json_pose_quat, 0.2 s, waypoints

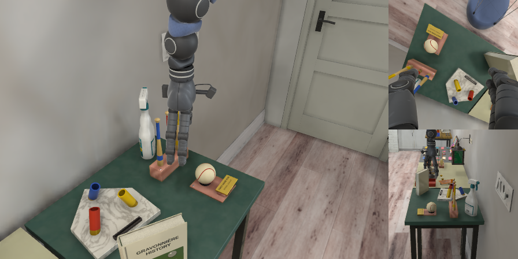R 634 -442 285, 0 0 -100, 0 100 0, 152, tips 0 -92 177, 15 90 178, -15 90 178. Base. Camera 510 209 758, 12 -82 -56, -99 -15 1
{"arm": {"position": [0.634, -0.442, 0.285], "rotation": [0.001, 0.000, -1.000, -0.001], "gripper": 0.152, "thumb": [0.000, -0.092, 0.177], "index": [0.015, 0.090, 0.178], "middle": [-0.015, 0.090, 0.178]}, "base": [0.000, 0.000, 0.000]}

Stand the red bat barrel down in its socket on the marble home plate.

{"arm": {"position": [0.635, -0.447, 0.284], "rotation": [-0.025, 0.000, -1.000, 0.001], "gripper": 0.144, "thumb": [0.000, -0.080, 0.177], "index": [0.015, 0.079, 0.178], "middle": [-0.015, 0.079, 0.178]}, "base": [0.000, 0.000, -0.001]}
